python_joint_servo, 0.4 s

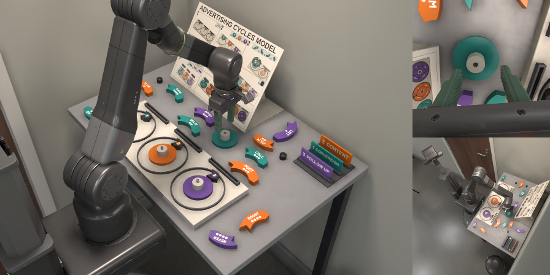R joints -14 37 92 0 51 93, 527 48 82, -1 0 -100, -98 -20 1, 52. Torso joints 468. Base. Camera -210 -767 1040, 46 57 -68, 77 -63 0
arm.servo_j([-0.243, 0.641, 1.614, -0.004, 0.892, 1.615])
arm.gripper.move(0.052)
torso.move(0.468)
base.move(0.000, 0.000, 0.000)

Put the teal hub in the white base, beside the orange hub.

arm.servo_j([-0.250, 0.667, 1.584, -0.001, 0.890, 1.620])
